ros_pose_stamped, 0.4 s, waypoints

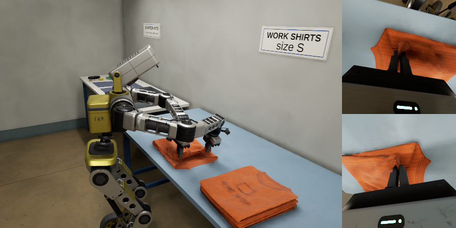R 513 -137 52, -9 30 -95, 23 -92 -32, 5. L 340 -173 52, -3 8 -100, -25 96 9, 8. Base. Camera 10 -1324 724, 22 91 -34, 97 -23 2
right_pose: {position: {x: 0.5128, y: -0.1371, z: 0.0522}, orientation: {x: -0.980, y: -0.121, z: 0.029, w: 0.157}}
right_gripper: {position: 0.0052}
left_pose: {position: {x: 0.3404, y: -0.1726, z: 0.0522}, orientation: {x: 0.125, y: -0.991, z: -0.044, w: 0.009}}
left_gripper: {position: 0.0080}
base: {forward: 0.0000, left: 0.0000, turn_left: 0.000}

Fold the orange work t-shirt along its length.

right_pose: {position: {x: 0.5148, y: -0.1439, z: 0.0400}, orientation: {x: -0.985, y: -0.122, z: 0.021, w: 0.122}}
right_gripper: {position: 0.0044}
left_pose: {position: {x: 0.3420, y: -0.1804, z: 0.0392}, orientation: {x: 0.125, y: -0.992, z: -0.015, w: 0.005}}
left_gripper: {position: 0.0079}
